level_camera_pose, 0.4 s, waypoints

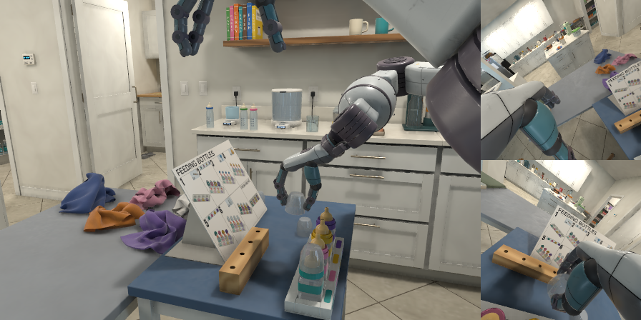R 141 359 937, -9 99 6, -86 -10 50, 42, tips 21 25 153, 30 87 155, 6 88 154. L -12 -33 602, 0 100 0, 96 0 -29, 119, tips 22 14 152, 30 -130 154, 6 -130 154. Base. Camera 535, 0 25 97, 100 2 0
R535590484491599506414490550042t500500500i500500500m500500500 L497492400500600500596500471119t500500500i500500500m500500500 B500500500

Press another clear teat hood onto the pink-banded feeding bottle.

R545587455486599506407485534027t501518497i499488498m500494499
